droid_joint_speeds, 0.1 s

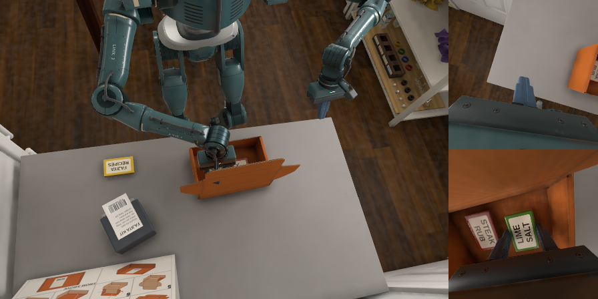R joints 69 24 -83 85 67 -83 65, 508 -83 40, 10 1 -99, -7 -100 -2, 51. L joints 68 71 -73 125 65 -78 55, 437 287 144, 37 0 -93, 0 -100 0, 0. Torso joints 417. Base. Camera 814 -226 1035, -35 18 -92, 27 96 8

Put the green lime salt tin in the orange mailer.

[-0.12, -0.05, -0.04, -0.16, -0.07, 0.12, -0.08, 0.41, 0.00, 0.00, 0.00, 0.00, 0.00, 0.00, 0.00, 1.00, 0.000, 0.000, 0.000, 0.00]
